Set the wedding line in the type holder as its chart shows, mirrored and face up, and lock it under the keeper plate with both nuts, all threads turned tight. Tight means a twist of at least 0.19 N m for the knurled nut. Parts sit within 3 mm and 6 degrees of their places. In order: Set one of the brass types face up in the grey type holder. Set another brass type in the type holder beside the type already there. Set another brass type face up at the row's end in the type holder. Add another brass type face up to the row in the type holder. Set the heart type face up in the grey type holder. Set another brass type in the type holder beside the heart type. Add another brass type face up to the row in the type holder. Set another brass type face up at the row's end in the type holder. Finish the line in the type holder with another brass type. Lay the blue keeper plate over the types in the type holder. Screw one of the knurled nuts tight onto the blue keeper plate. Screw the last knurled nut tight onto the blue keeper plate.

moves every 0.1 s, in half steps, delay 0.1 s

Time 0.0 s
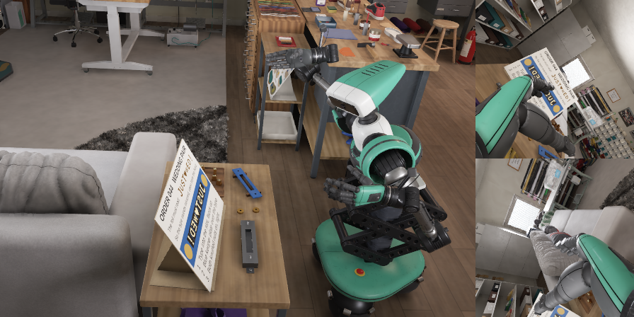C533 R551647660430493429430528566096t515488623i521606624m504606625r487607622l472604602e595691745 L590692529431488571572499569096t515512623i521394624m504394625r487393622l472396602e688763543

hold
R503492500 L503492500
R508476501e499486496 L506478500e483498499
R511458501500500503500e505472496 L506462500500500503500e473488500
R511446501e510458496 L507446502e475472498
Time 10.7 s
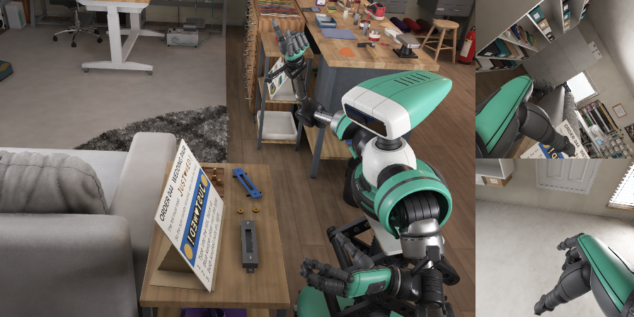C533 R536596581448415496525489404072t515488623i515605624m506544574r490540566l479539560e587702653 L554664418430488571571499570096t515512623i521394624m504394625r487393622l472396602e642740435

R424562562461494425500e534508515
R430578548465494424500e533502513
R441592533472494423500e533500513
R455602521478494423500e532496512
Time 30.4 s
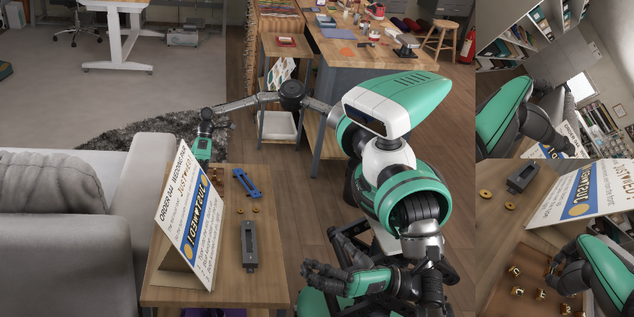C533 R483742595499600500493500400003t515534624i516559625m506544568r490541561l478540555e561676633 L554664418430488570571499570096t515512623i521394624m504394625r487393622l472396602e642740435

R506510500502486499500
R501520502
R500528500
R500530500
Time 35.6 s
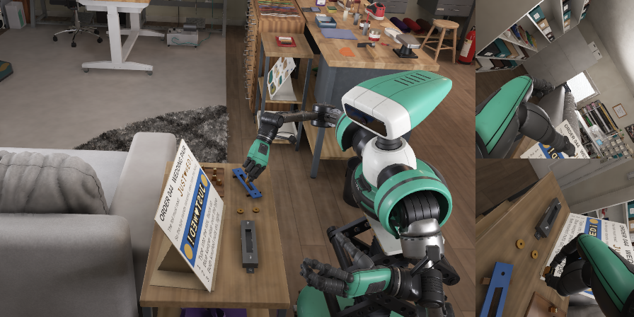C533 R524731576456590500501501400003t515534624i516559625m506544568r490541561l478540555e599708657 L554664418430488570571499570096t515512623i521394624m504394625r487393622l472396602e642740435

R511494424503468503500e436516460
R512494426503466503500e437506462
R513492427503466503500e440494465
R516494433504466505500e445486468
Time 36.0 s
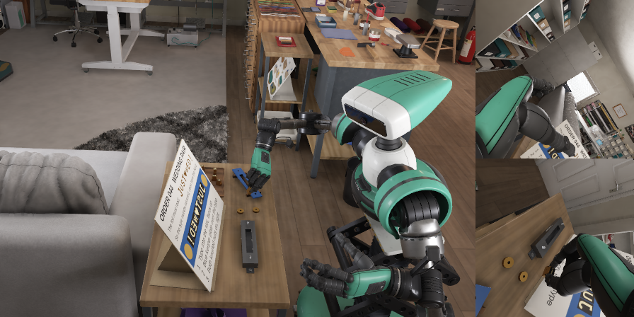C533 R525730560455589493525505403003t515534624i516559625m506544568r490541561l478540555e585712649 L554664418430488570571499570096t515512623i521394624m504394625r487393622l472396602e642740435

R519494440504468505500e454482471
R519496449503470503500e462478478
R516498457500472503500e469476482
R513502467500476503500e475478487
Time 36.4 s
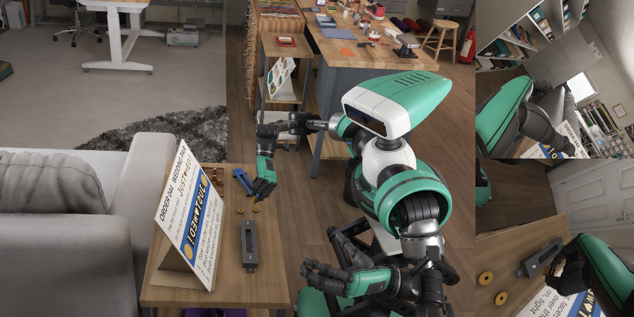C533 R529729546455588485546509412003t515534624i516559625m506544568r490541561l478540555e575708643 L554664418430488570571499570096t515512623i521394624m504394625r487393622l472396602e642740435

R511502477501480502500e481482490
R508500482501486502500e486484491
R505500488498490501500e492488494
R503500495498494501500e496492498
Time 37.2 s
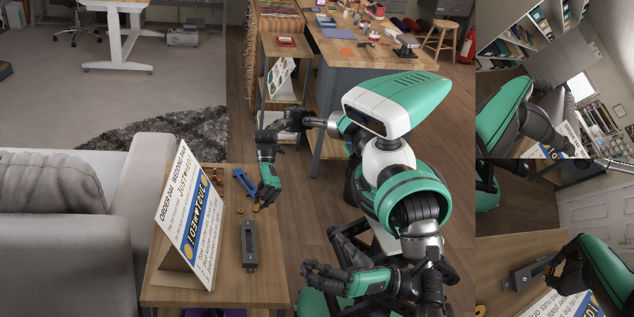C533 R531730540456587478561510421003t515534624i516559625m506544568r490541561l478540555e570703640 L554664418430488571571499570096t515512623i521394624m504394625r487393622l472396602e642740434

R499500493502494499500
R495504483506486495500
R489512457513468491500
R483520429523448487500
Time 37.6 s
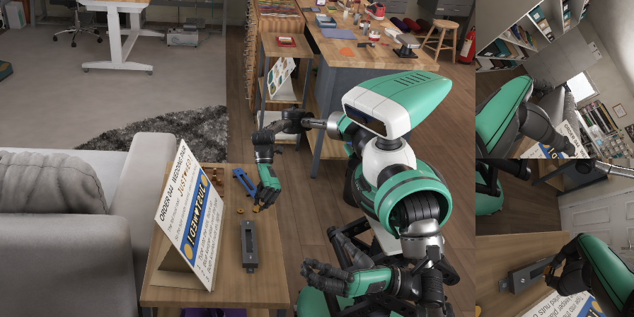C533 R531731537460589477567511427003t515534624i516559625m506544568r490541561l478540555e567704637 L554664418430488571571499570096t515512623i521394624m504394625r487393622l472396602e642740434

R479524407532432488500
R477528395536422490500
R482530401534426494500
R486532414530436501500
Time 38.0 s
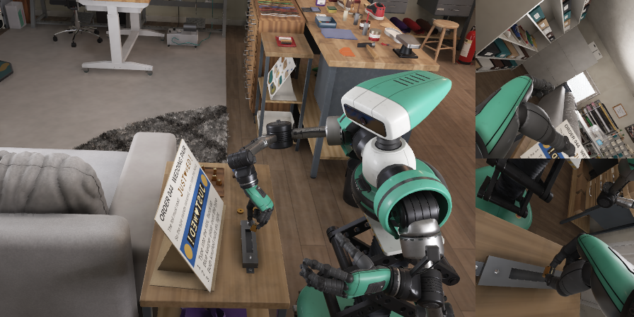C533 R526737518480597483595515472003t515534624i516559625m506544568r490541561l478540555e551702605 L554664418430489570571499570096t515512623i521394624m504394625r487393622l472396602e642740435

R491526441522456504500
R496516471511476504500
R498508491504492505500
hold
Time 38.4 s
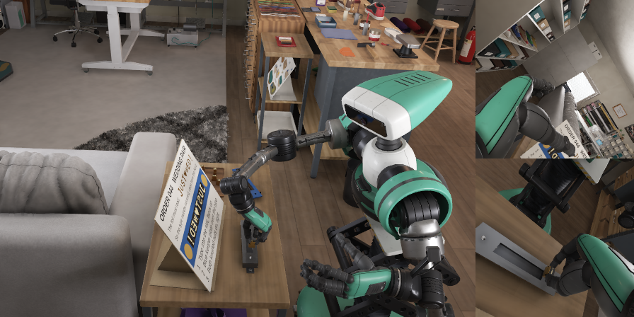C533 R525742507484598491599517501003t515534624i516559625m506544568r490541561l478540555e550697578 L554664418430488570571499570096t515512623i521394624m504394625r487393622l472396602e642740434

hold
hold
R500500500t502504499
R498504504497502500500
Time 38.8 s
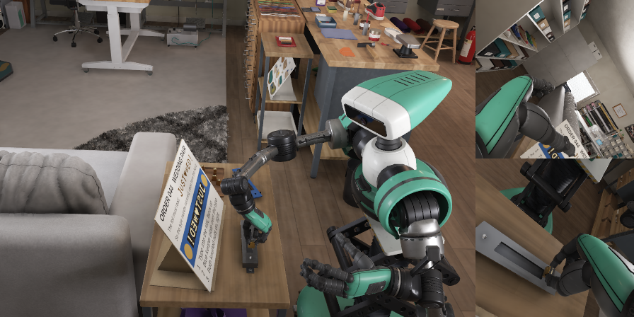C533 R525742507482598491598518501003t515534624i516559625m506544568r490541561l478540555e550697578 L554664418430488571571499570096t515512623i521394624m504394625r487393622l472396602e642740435

R498508507496504501500
R498510504496504501500e498502515
R498510501
R499508498
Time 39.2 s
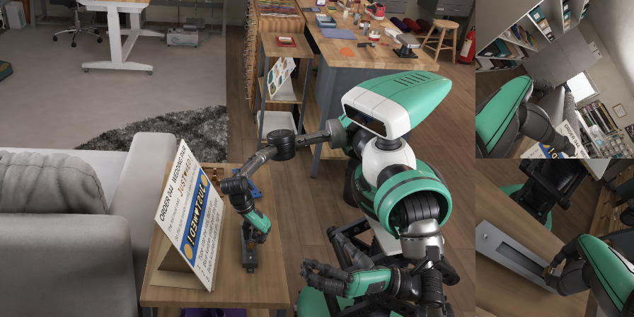C533 R524744508481598489598519499003t517534624i516559625m506544568r490541561l478540555e549698580 L554664418430488571571499570096t515512623i521394624m504394625r487393622l472396602e642740435

R499510498
R499510498t499504499i500497500
R500508500
R501504502
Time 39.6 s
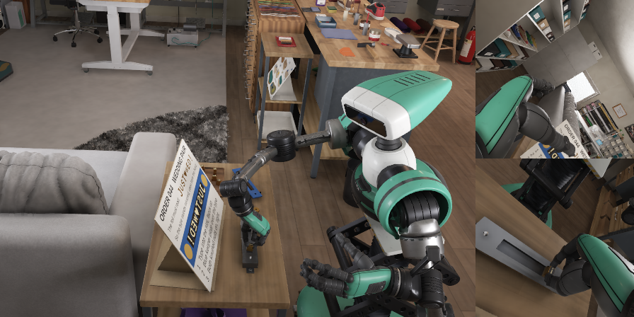C533 R524746508482598489598518499003t516534624i516560626m506544568r490541561l478540555e549699580 L554664418430488570571499570096t515512623i521394624m504394625r487393622l472396602e642740434

R501504502
R503502500t500504499i500495498
R503502500500500497500
R497500500501500492500
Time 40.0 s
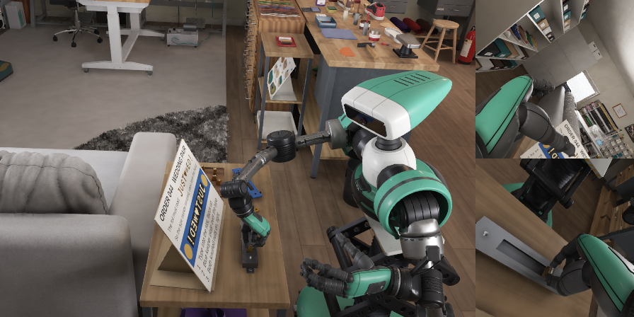C533 R524747508482598489598518499003t515534624i516559626m506544568r490541561l478540555e550699580 L554664418430488571571499570096t515512623i521394624m504394625r487393622l472396602e642740434

R494502500501500486500
R493504498501500483500
R495506497501500486500e506492471
R496506495501500489500
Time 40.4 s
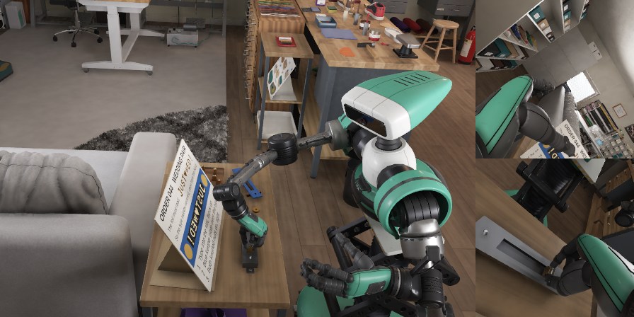C533 R523748508492599490600508499003t515534624i516559625m506544568r490541561l478540555e550699576 L554664418430488570571499570096t515512623i521394624m504394625r487393622l472396602e642740434

R496504495502500490500e505488472
R498506494508500493500
R498502494511500498500
R499500496508500501500
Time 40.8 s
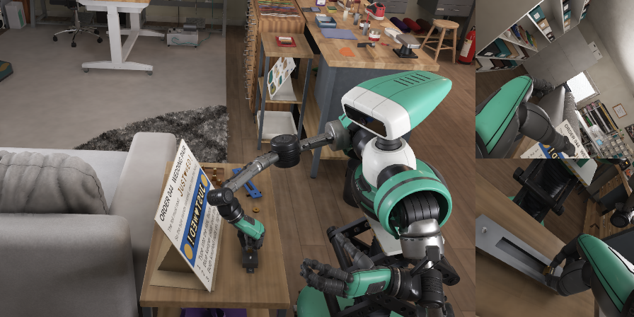C533 R523749507498600493600501499003t515534624i516559625m506544568r490541561l478540555e552697569 L554664418430489570571499570096t515512623i521394624m504394625r487393622l472396602e642740435

hold
hold
R500500500
Rt500503499i500497499
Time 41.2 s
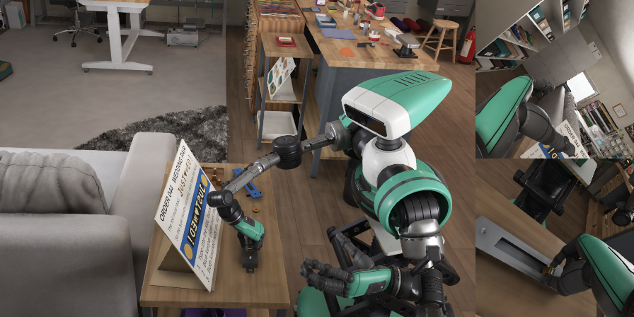C533 R523749506498600496600502499003t515534624i516559625m506544568r490541561l478540555e553696566 L554664418430488571571499570096t515512623i521394624m504394625r487393622l472396602e642740434

Rt500501500i500499500
Rt500499500i500501500
Rt500499500i500501500
Rt500498500i500502500
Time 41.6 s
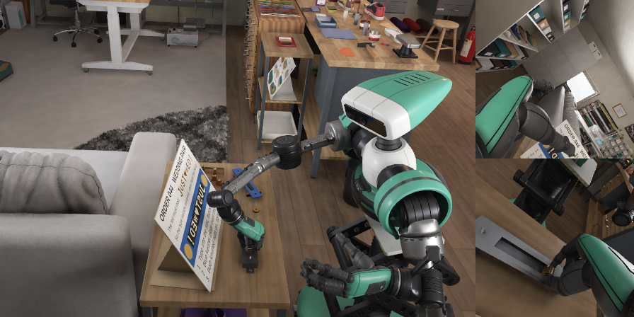C533 R523749506498600496600502499004t515533624i516560625m506544568r490541561l478540555e553696566 L554664418430488571571499570096t515512623i521394624m504394625r487393622l472396602e642740434

Rt500497500i499503500
hold
hold
Ri500501500
hold
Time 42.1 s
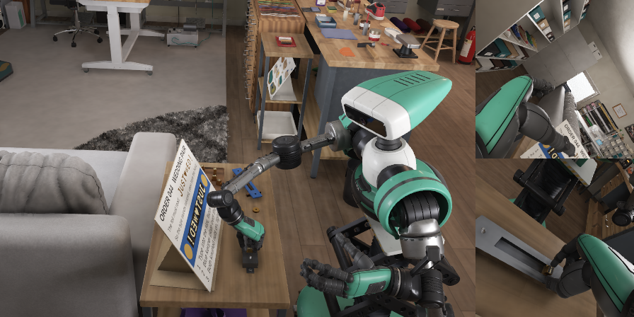C533 R523749506498600496600502499009t515530624i515563625m506544568r490541561l478540555e553696566 L554664418430488571571499570096t515512623i521394624m504394625r487393622l472396602e642740434

Re499492498
R500494500
R501490502
R503482503500502500500i500501500m500500502r500500502l500500502e494484511
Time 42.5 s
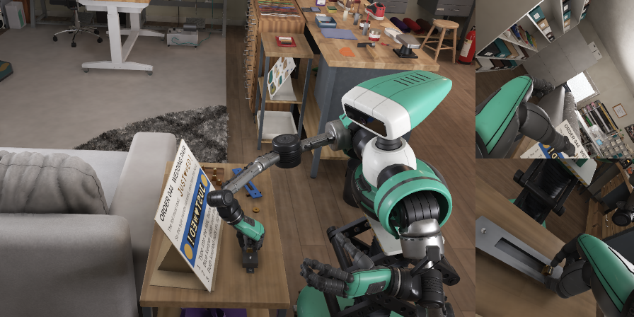C533 R523749506498600496600502499009t515530624i515563625m506544568r490541561l478540555e552695566 L554664418430488570571499570096t515512623i521394624m504394625r487393622l472396602e642740435

R501476510499508498500t500499500r500499503l501499503
R502480530499524498500m500501503
R508488554499542498500m500500502r500500502l500499502
R509492586497564500500m500500502r500500502
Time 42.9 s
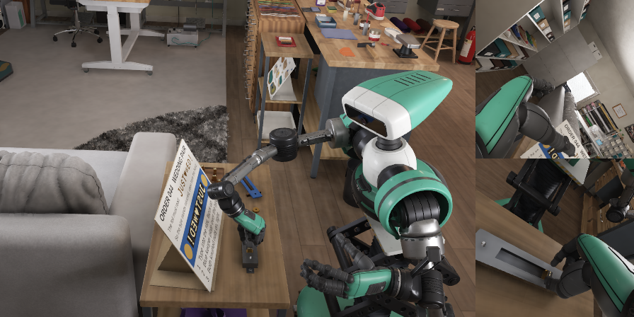C533 R524745510498600496599502487010t515529624i515564625m506544570r490540564l479539558e550693573 L554664418430488571571499570096t515512623i521394624m504394625r487393622l472396602e642740435

R507494608496580501500m500500502l500500501
R502496618496592501500m500500502
R497498617496596501500m500500502r500500501e557510684
R487498615496596501500e573496665
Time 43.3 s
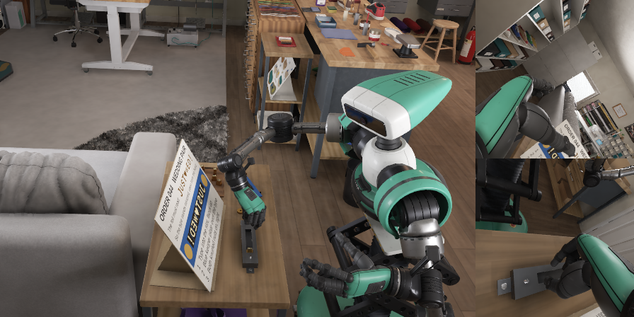C533 R524744533493600496575503433010t515529624i515564625m506544573r490540566l479539559e552698611 L554664418430488571571499570096t515512623i521394624m504394625r487393622l472396602e642740435

R479498612496594501500m500500501e584486642
R469498610497594503500e590482618
R462498608498596504500e589478595
R453498605498596504500e580478573
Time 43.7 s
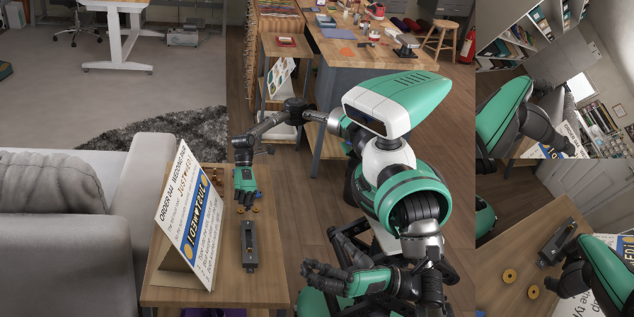C533 R519743557489599500514501401010t515529624i515564625m507544574r490540566l479539559e569696641 L554664418430488571571499570096t515512623i521394624m504394625r487393622l472396602e642740435

R445498601501594504500e566480554
R434498598501594504500e550484536
R427498596501594504500e531488520
R416496595504594505500
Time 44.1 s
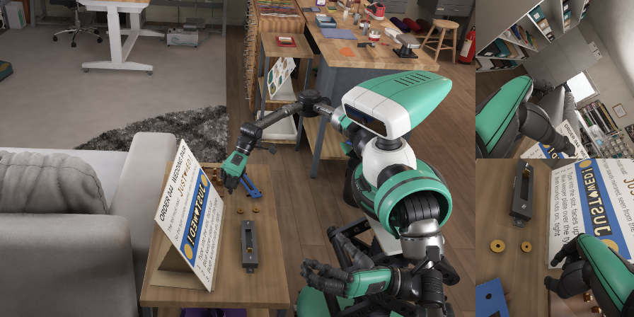C533 R507743579489599507447500415010t515529624i515564625m507544574r490540566l479539559e584692654 L554664418430488571571499570096t515512623i521394624m504394625r487393622l472396602e642740435

R409498593505596503500
R398498590505596503500
R389498589505596503500
R381498589507596502500
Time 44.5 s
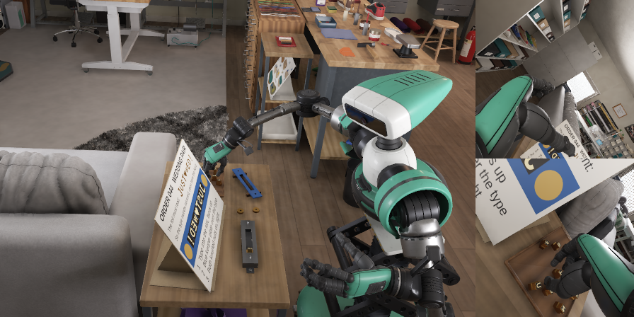C533 R488743599495599515405500469010t515529624i515564625m507544574r490540566l479539559e582691653 L554664418430488570571499570096t515512623i521394624m504394625r487393622l472396602e642740435

R377496584507594502500e413502422
R386500571507582502500e411498408
R403504556507568502500e421500401
R437512534506544500500e444504421
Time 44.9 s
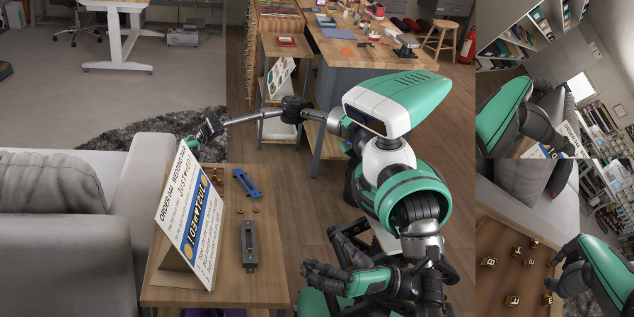C533 R465743617506598517405500532010t515529624i515564625m507544574r490540566l479539559e565692638 L554664418430489570571499570096t515512623i521394624m504394625r487393622l472396602e642740435

R466512516506524500500
R487510506503510500500
hold
hold
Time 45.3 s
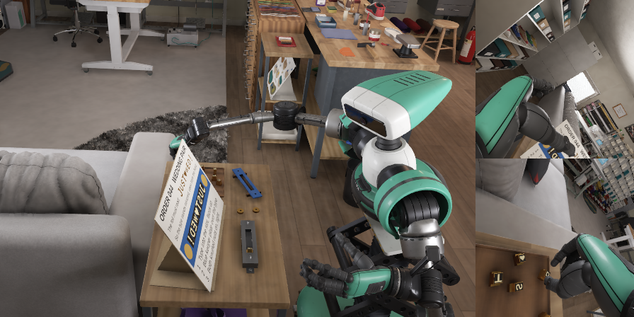C533 R458745621509598518412500547010t515529624i515564625m507544574r490540566l479539559e557693626 L554664418430488570571499570096t515512623i521394624m504394625r487393622l472396602e642740435

hold
hold
R503500503
R505502506
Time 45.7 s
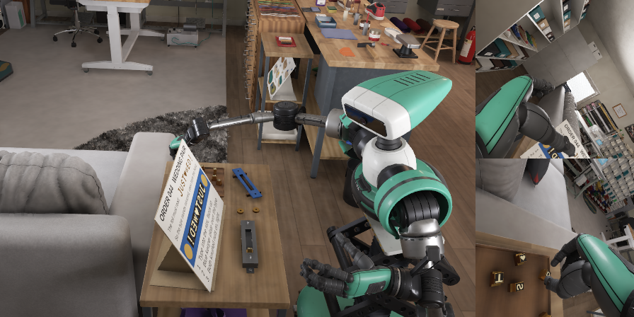C533 R458745621509598518412500547010t515529624i515564625m507544574r490540566l479539559e557693626 L554664418430488571571499570096t515512623i521394624m504394625r487393622l472396602e642740435

R505508509500502500500
R505514509
R504520507
R501522504
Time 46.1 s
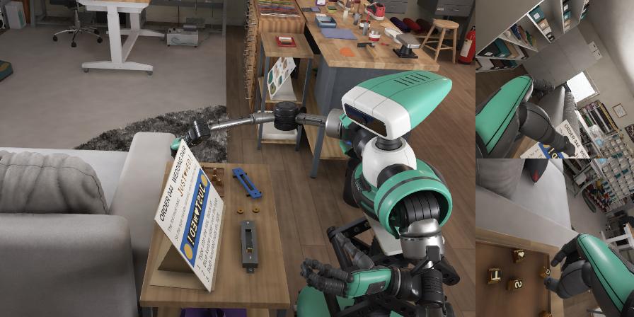C533 R459747622509598518412500547010t515529624i515564625m507544574r490540566l479539559e558694628 L554664418430488571571499570096t515512623i521394624m504394625r487393622l472396602e642740435

R500518500
R500510500t500502500i500498500
Rt500504500i500495500
R500500500
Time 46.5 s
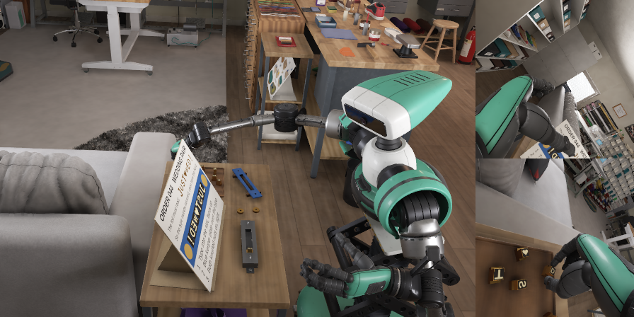C533 R459751623509598518412500547009t515530624i516564625m507544574r490540566l479539559e558695627 L554664418430488571571499570096t515512623i521394624m504394625r487393622l472396602e642740435

Rt500504500i500495500
Rt500504500i501495500
Rt500499500i500499500
Rt501503499i501495498m500500499r500500498l500500499
